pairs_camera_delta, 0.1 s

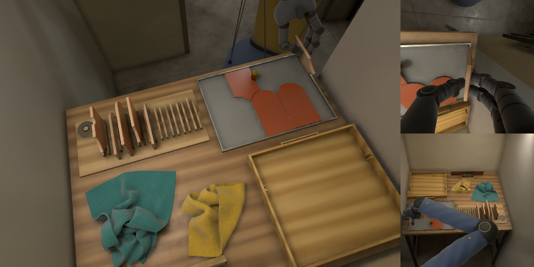R 325 -269 790, 46 60 65, 88 -41 -23, 3, tips 0 -14 176, 15 12 178, -15 12 178. Base. Camera 711, -3 -43 -90

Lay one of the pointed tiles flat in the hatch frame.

position x=+0 y=+0 z=+0 rotation rx=-0.2 ry=+0.2 rz=-0.1 grip=-3 thumb thumb_x=+0 thumb_y=+16 thumb_z=-7 index index_x=+0 index_y=-16 index_z=-7 middle middle_x=+0 middle_y=-14 middle_z=-6 | base forward=+0 left=+0 turn_left=+0.0
